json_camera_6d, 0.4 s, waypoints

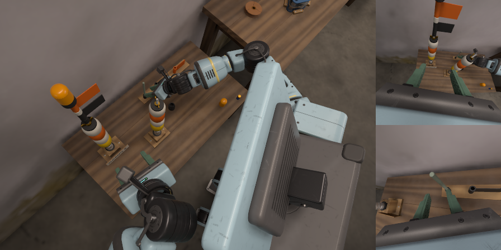R -179 -157 1059, -75 6 66, 41 -74 53, 38. L -137 98 555, -51 -33 79, 79 -54 29, 60. Base. Camera 1698, 13 -31 -94
{"right": {"position": [-0.179, -0.157, 1.059], "rotation": [-0.525, -0.666, -0.530, 0.409, -0.744, 0.529], "gripper": 0.038}, "left": {"position": [-0.137, 0.098, 0.555], "rotation": [-0.335, -0.774, -0.538, 0.790, -0.542, 0.288], "gripper": 0.060}, "base": [0.000, 0.000, 0.000]}

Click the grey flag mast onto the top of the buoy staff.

{"right": {"position": [-0.178, -0.141, 1.134], "rotation": [-0.429, -0.453, -0.782, 0.315, -0.886, 0.340], "gripper": 0.038}, "left": {"position": [-0.137, 0.098, 0.555], "rotation": [-0.335, -0.774, -0.538, 0.790, -0.542, 0.288], "gripper": 0.060}, "base": [0.000, 0.000, 0.000]}
